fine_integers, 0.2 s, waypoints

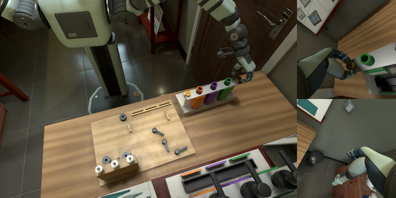R 476 -329 1239, 1 0 -100, 96 -29 0, 81, tips 13 -10 103, 18 89 104, 3 90 105, -11 90 102. L 353 699 932, 0 -1 -100, -76 -65 0, 31, tips 13 -17 104, 19 -61 105, 5 -62 105, -8 -34 56. Base. Camera 813 277 1536, -54 1 -84, 7 100 -3
47569,-32856,123877,-25210,-18740,-124,8060,1255,-1035,10329,1774,8898,10428,332,8962,10528,-1053,8989,10218,35281,69902,93187,28455,-13169,103,3149,1270,-1738,10442,1936,-6140,10539,512,-6154,10496,-805,-3358,5558,0,0,0

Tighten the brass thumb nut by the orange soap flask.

47566,-32856,123875,-25209,-18739,-123,8060,1251,-1032,10330,1776,8897,10428,329,8961,10529,-1056,8988,10219,35279,69920,93205,28460,-13172,101,2445,1270,-2238,10442,2036,-5640,10539,512,-5754,10496,-787,-3358,5534,8,-2,-5
